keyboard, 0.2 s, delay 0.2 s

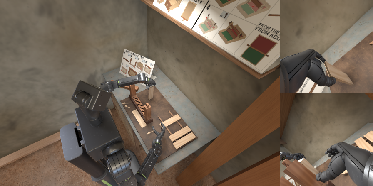R 81 1097 537, -35 -1 94, 94 -2 35, 62, tips 12 2 104, 18 76 106, 3 76 105, -11 77 102, -23 75 92. L 50 1057 907, -4 100 6, -85 0 -53, 31, tips 13 -9 104, 12 -67 105, 5 -38 53, -9 -36 47, -18 -35 43. Base. Camera 1278, -4 78 62, 100 5 0

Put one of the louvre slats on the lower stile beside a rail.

R> x1 L> a21 r16 s4 k1 e8 x16 thumb -1 -1 0
